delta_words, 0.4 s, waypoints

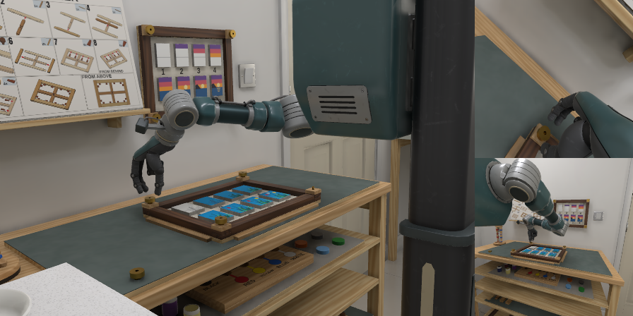R -226 272 1049, 0 100 0, -81 0 59, 36, tips 14 21 124, 24 72 126, 6 72 125, -10 41 66, -21 39 60. Base. Camera 357, -1 19 98, 100 4 0

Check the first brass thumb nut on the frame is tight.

R left 1 down 11 near 1 tipaway 0 close 6t501503500i500498500m500499500r500500501l500500499 B500500500
